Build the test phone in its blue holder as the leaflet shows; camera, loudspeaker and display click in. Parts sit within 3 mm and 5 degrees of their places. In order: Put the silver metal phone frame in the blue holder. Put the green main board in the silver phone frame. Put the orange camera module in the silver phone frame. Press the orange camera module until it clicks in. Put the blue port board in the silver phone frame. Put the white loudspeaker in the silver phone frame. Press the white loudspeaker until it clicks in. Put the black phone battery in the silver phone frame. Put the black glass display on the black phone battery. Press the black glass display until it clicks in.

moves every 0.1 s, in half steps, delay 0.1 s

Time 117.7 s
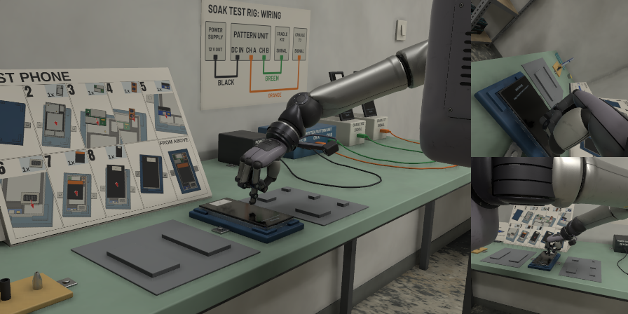C512 R508569477477597493432479430000t518538567i514540605m505537563r492534555e599502491

R487500489476500495500
R489500489480500496500
R492500493486500497500
hold
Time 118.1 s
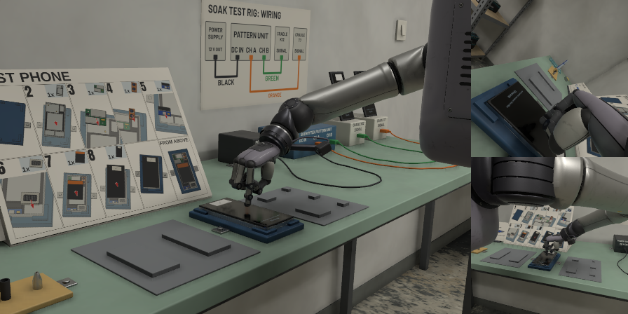C512 R506570475481596480431472433000t518538567i514540605m505537563r492534555e596505491

hold
hold
hold
R499502497
R499506497
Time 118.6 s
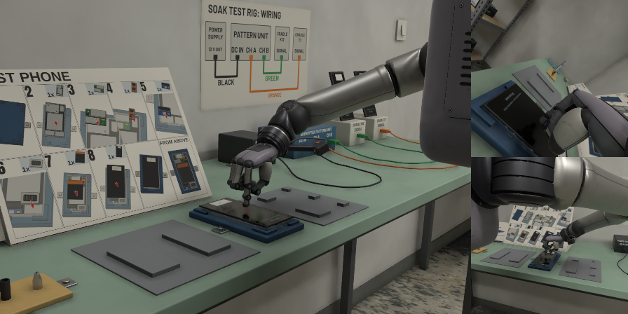C512 R505570474481595476431470434000t518538567i514540605m505537563r492534555e594506491

R499510497
R499512497
R499512497
R499512497
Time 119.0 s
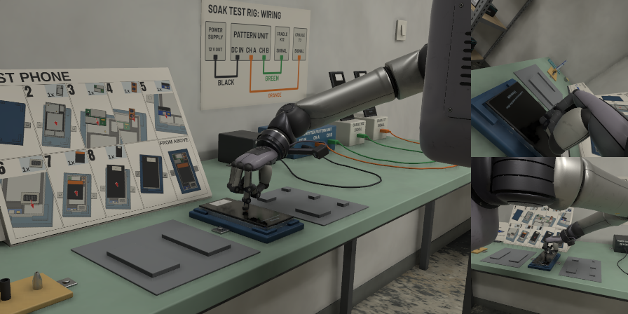C512 R505572474481595476431470434000t518538567i514540605m505537563r492534555e594507491

R501512498
R501516498
R501520498
R499524497
